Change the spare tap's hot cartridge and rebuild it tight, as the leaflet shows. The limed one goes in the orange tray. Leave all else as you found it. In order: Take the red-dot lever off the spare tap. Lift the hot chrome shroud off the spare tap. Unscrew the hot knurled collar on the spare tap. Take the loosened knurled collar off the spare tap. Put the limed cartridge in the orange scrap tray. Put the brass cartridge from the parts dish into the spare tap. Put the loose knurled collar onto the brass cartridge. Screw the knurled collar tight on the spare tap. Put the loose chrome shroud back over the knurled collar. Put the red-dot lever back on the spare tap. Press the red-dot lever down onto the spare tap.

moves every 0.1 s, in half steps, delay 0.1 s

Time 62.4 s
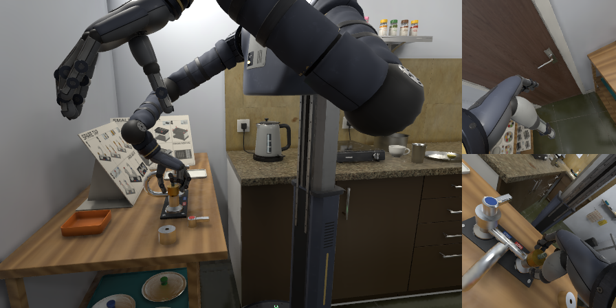C513 R452582462500600501598500521041t515519624i524575626m507575625r490540565l478539559e440503524 L466509341500600500593500537096t515512623i521394624m504394625r487393622l472396602e553509342

R500500500497614499500
R503500501499614498500e533498599
R503498501500606500500
R501498502498598501500
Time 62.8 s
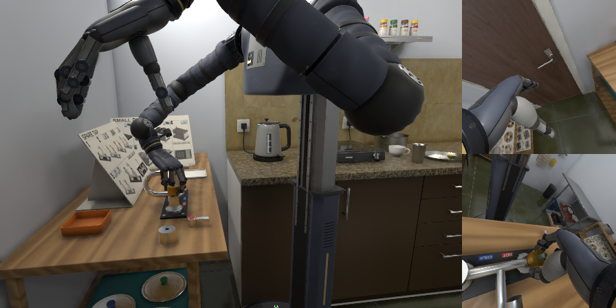C513 R452582462500600501582500443041t515519624i524575626m507575625r490540565l478539559e445504544 L466509341500600500593500537096t515512623i521394624m504394625r487393622l472396602e553509342

R502500499498594501500e544506566
R502500499498588501500e555524555
R504500498498582501500
R502500499498580501500
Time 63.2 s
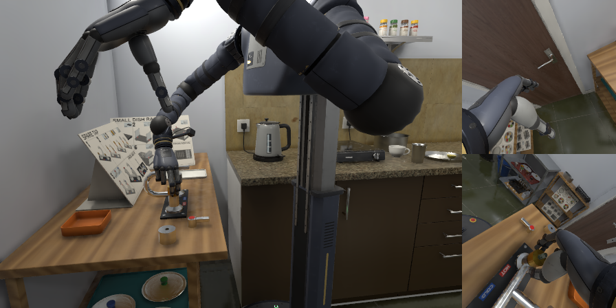C513 R452582463501600501527501404041t515519624i524575626m507575625r490540565l478539559e454505557 L466509341500600500593500537096t515512623i521394624m504394625r487393622l472396602e553508342

R504498498498582501500
R502498499501586502500
R499500498501596502500
R499500498499608503500
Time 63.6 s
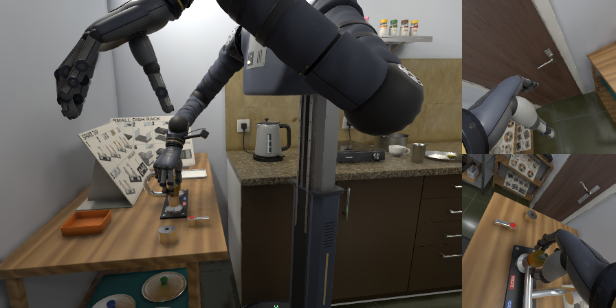C513 R453582463501600501468501405041t515519624i524575626m507575625r490540565l478539559e467514563 L466509341500600500593500537096t515512623i521394624m504394625r487393622l472396602e553509342

R500498500500614504500
R500498500502614504500
R499500498503614501500
R500500500503614501500e583568385
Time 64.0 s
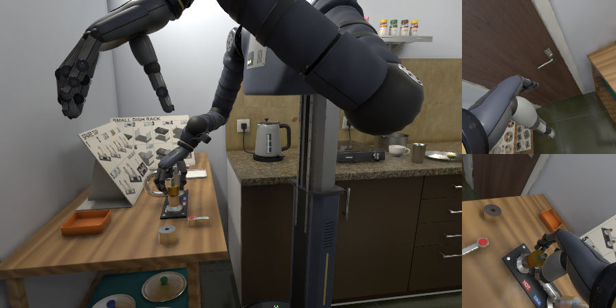C513 R452582462501600499410500457041t515519624i524575626m507575625r490540565l478539559e489533554 L466509341500600500593500537096t515512623i521394624m504394625r487393622l472396602e553509342

R500500500503614501500
R500500500503614501500
R502500499503612501500e545524364
R504498498503608501500
